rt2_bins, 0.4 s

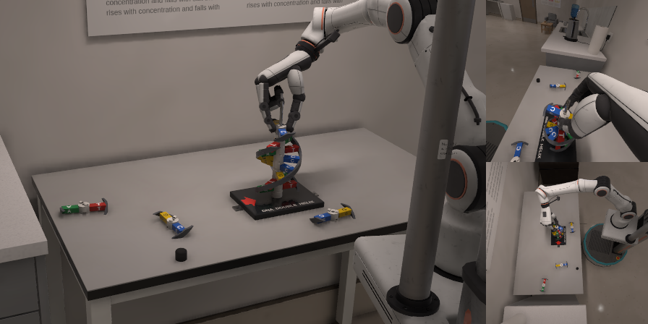R 593 259 212, -42 1 -91, -1 100 2, 11, tips 22 43 176, 23 86 178, 10 64 89, -15 61 79, -31 59 72. Camera -1015 623 794, 91 -16 -38, -16 -99 3

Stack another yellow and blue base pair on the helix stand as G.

0 128 128 117 128 127 127 255 128 128 128 128 128 128 128 128 128 128 128 128 128 128 128
